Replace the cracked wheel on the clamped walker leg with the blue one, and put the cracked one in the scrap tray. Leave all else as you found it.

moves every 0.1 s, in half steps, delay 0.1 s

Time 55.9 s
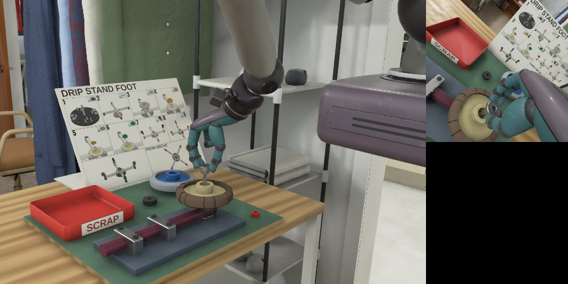C515 R500570476496600503422495562022t515527624i523563625m507564625r489543556l478542551e500459405

R526458554e510472545
R540474581e503494577
R548494600e497516598
R548526600e491546607
R544554589e488570603
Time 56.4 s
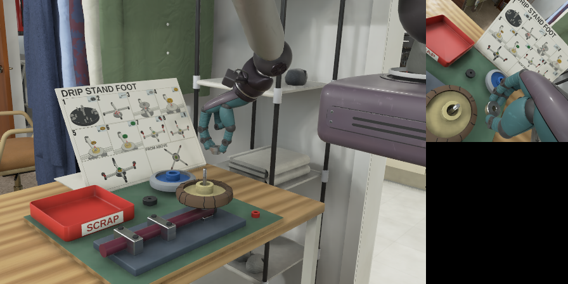C515 R507565491496600503422495562022t515527624i523563625m507564625r489543556l478542551e502454417

R530586560e486592583
R519606534500500500500e485602559
R509618510e485608537
R506618502e492604531
R504602500e495588522
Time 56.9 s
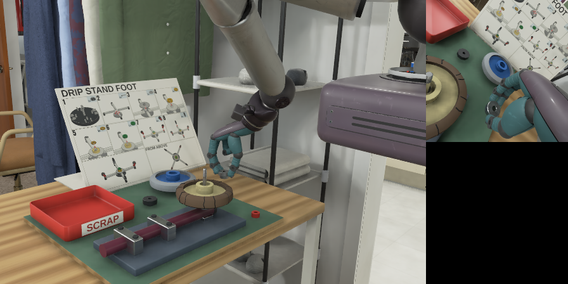C515 R512586502497600502422496562022t515527624i523563625m507564625r489543556l478542551e499474434

R503582499e496574516
R502556501
R503536499
R502516501
hold
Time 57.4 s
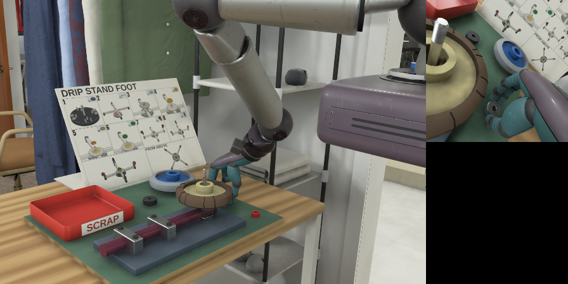C515 R512602502497600502422496562022t515527624i523563625m507564625r489543556l478542551e499489438

hold
Rt500510498i500496499m500496499
R502496501t500504499i500499499m500498499
R502476501t500499500i500501500m500501500
R502450501t500497500i500503500m500503500
R503420499t500495500i500505500m500505500e500438485
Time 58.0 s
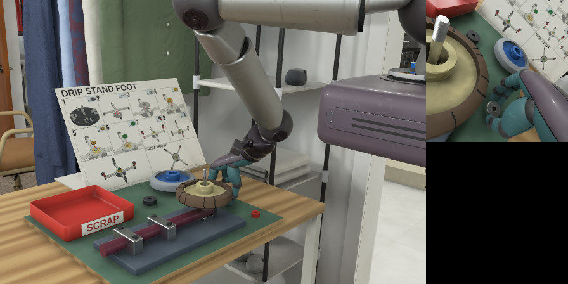C515 R512601502497600503422496562024t515526624i524564625m507564625r489543556l478542551e499489438

R503398499t500489500i500513500m500513500r500500503l501498503e501418477
R503382497t500493500i500510500m500510500r500499504l500499503e507402473
R499376493r501498507l501498505e512390466
R490384472r500500504l500499503e514394445
R477400445r500500504
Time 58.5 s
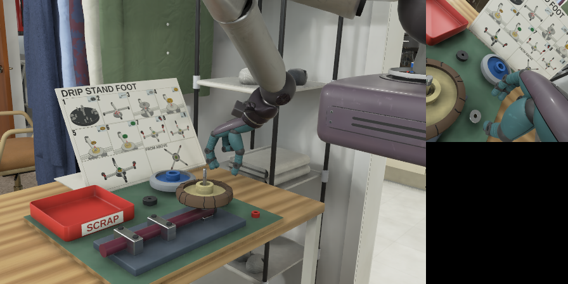C515 R512578502497600503422495562045t515517624i524576625m507576625r490541560l478540555e500470433

R466432415r500500502l500500502
R456466396r500500502e510446390
R456502396r500500502e502482395
R462528409l501500502e495512412
R478556443r500499501e483546452
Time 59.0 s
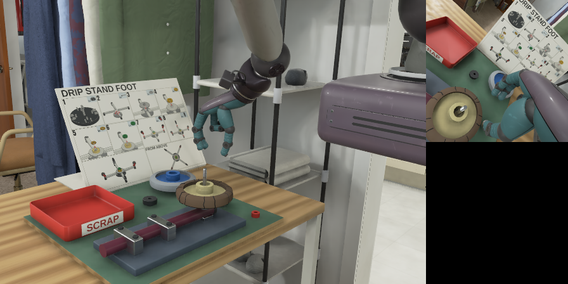C515 R503565483496600503422495562045t515516624i524576625m507577625r490541565l478540558e502454411

R491574475r500499501e474572485
R500582496e472584506
R502574501e477578508
R504548500e487552505
R505522498
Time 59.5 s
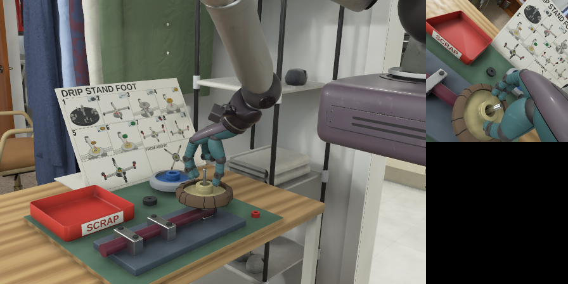C515 R500580476497600503422496562045t515516624i524576625m507577625r490540566l479539559e497468406

hold
hold
hold
R502498501t500505500i500495500m500495500
R502496501
Rt500505500m500495500
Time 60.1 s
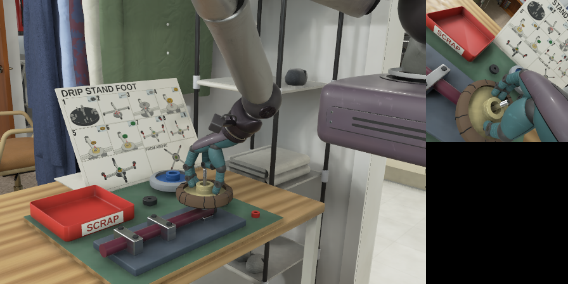C515 R500583476497600503422496562043t515517624i524575625m507576625r490540566l479539559e497471406

Rt500504500i500496500m500495500
Rt500504500i500496500m500495500
Rt500499500i500496500m500495500
Rt500505499i499498500m500498499
R503498499t501517496i499494498m499494497r500500497l500500498
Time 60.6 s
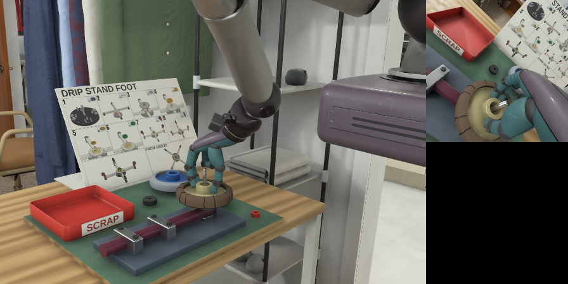C515 R500583476497600503422496562033t515520625i524569625m507568626r490540566l479539559e497470406

R503486499t502528492i498489497m499490496
R502468501t503529491i499488496m499488495r500500497l501500497
R502440501i498486496m500486495r500500497
R504418502r500500497l501501498e526418489
R504402500r500500497l500500498e537404483
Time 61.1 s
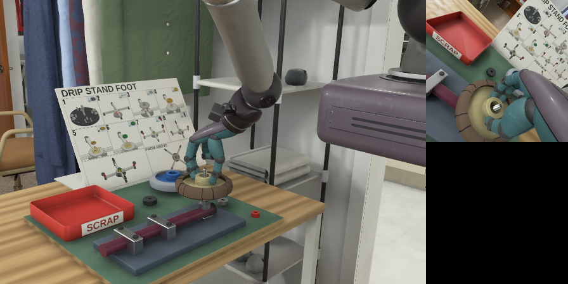C515 R500576476497600503422496562029t515524624i524569625m506568625r490540562l479540556e498465406

R502398501r500500497l500500498
R485402500
R464412503t502527491r500501497l500501498
R428442503e540440482
R398472506
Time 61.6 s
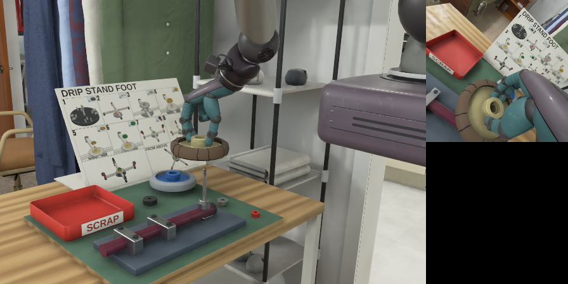C515 R496555476497600503422496562029t515524624i524569625m506568625r490540558l479540553e509442403

R379492505t501527491r500501499l500501498
R374496507
R376496508
R377496506r499501499e493506532
R377498506e494506545
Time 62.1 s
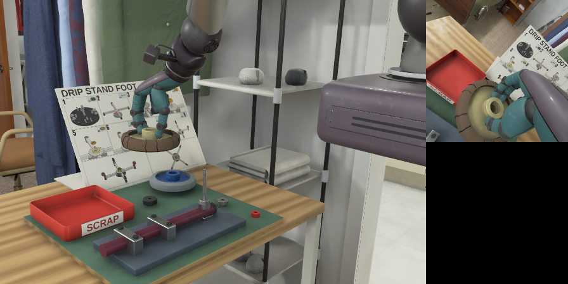C515 R468554478497600502422496562029t515524624i524569625m506568625r490542557l478542551e511438404

R379500505
R392500506e502500579
R409498506e493514553
R422500507501498503500
R428526503
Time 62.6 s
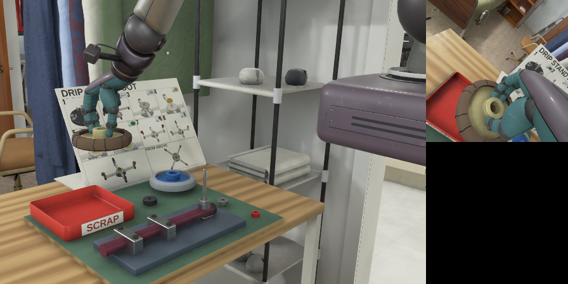C515 R443554479497600502422496562029t515524624i524569625m506568625r490542556l478542551e511439418

R431560500
R450594501e454594512
R473612502e470580548
R495610502e479568556
R504596502
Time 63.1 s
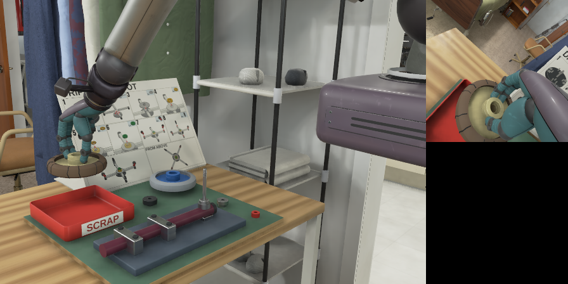C515 R431572479497600503421496561029t515524624i524569625m506568625r490542556l478542551e501457418

R506564500
R503530499
R503506499
hold
hold
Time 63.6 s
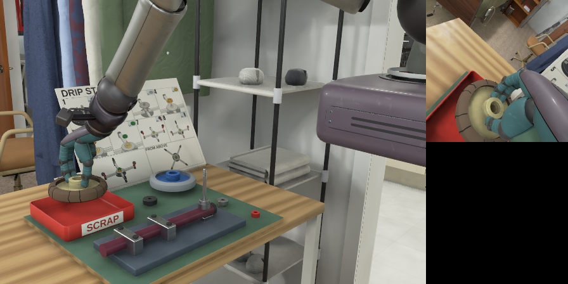C515 R431583479496600503421495561029t515524624i524569625m506568625r490542556l478542551e497468419

R510516502
R516536504
R514550502
R508550501
R504540500
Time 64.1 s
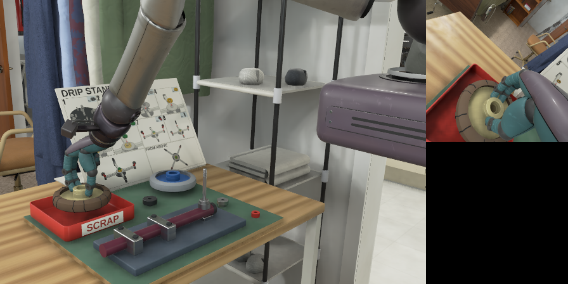C515 R433590480496600503421496561029t515524624i524569625m506568625r490542556l478542551e496474416

R504528502
hold
hold
hold
R503498499501500498500t501521494i499489497m500490496r500501500
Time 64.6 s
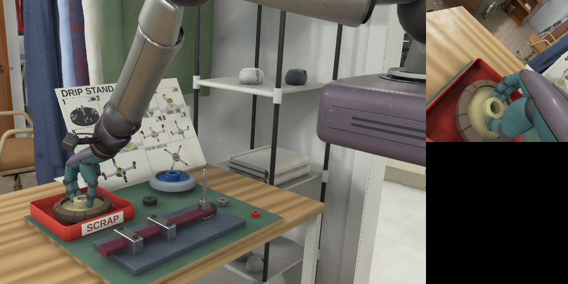C515 R433595480496600503421495562029t515524624i524569625m506568625r490542556l478542551e495481415

R503494499t500507499i500496499m500496499r500501500
R504470500t500499500i500501500m500501500r500499500
R507442503t500497500i499503500m500503500r500499500e509446506
R519424516t500496500i499505500m500505500e512434507
R538428533t500488500i500514500m500513500r500499504l500499504
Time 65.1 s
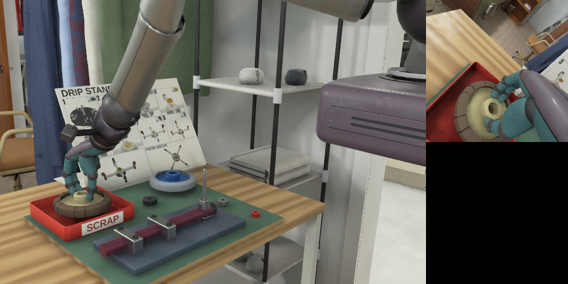C515 R433589481497600503421496562035t514521624i524571625m506571625r490542556l478542551e496476416

R562454560t500490500i500510500m500511500l500499503
R577478577m500507500r500499507l501498506
R587494589i500501500l500499503e501512530
R590498593t501500500r500500504l500500503e501518539
R590500591r500500502l500500502e503520546
